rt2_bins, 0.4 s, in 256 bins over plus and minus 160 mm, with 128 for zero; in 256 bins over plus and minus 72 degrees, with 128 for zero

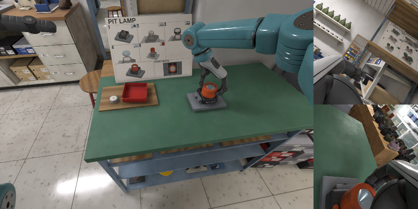R 563 -354 80, 0 0 -100, -74 -67 0, 52, tips 15 13 124, 21 80 125, 4 80 125. L 514 103 402, 44 -90 -7, -86 -40 -31, 96, tips 15 12 123, 21 -106 124, 4 -106 125. Base. Camera 201 -21 454, 65 -18 -73, -27 -96 0

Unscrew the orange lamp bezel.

0 128 128 129 128 127 205 157 127 126 130 128 128 129 129 128 129 128 128 128 128 128 128 0 128 128 128 128 128 128 128 128 128 128 128 128
